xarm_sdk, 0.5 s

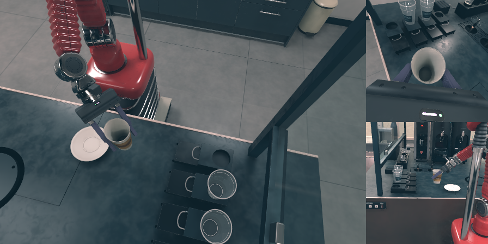R 503 296 132, 40 57 -72, 82 -58 -1, 74. Camera 743 538 806, -46 -8 -88, -22 97 3
arm.set_servo_cartesian([502.8, 295.5, 131.8, -179.5, -44.1, 54.5])
arm.set_gripper_position(491)

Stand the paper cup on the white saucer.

arm.set_servo_cartesian([515.8, 178.6, 115.5, -179.8, -43.9, 48.0])
arm.set_gripper_position(481)
